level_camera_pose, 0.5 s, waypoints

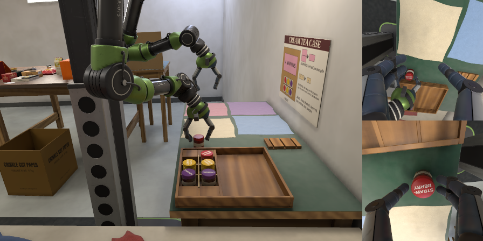R 53 436 946, 0 100 0, -100 0 6, 52, tips 0 -35 146, 12 34 147, -12 34 147. L 104 265 1123, 0 100 0, 100 0 3, 61, tips 0 40 145, 12 -39 146, -12 -39 146. Base. Camera 487, -2 35 93, 100 5 0
R513609486500600500400500506052t500500500i500500500m500500500 L526566531500600500600500503061t500500500i500500500m500500500 B500500500

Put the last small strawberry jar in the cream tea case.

R513609486500600500400500506024t500511500i500491500m500491500
